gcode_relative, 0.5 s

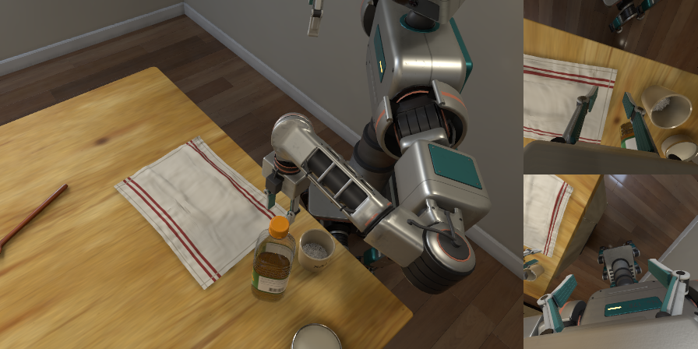R 341 39 358, 0 0 -100, 0 -100 0, 144. L 373 440 70, 0 0 -100, -76 65 0, 56. Camera 416 988 877, 1 -63 -78, -99 -9 6

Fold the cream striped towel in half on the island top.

T2 G91 G1 X-18.3 Y-21.4 Z-27.6 A0.0 B0.0 C0.0 S41.7
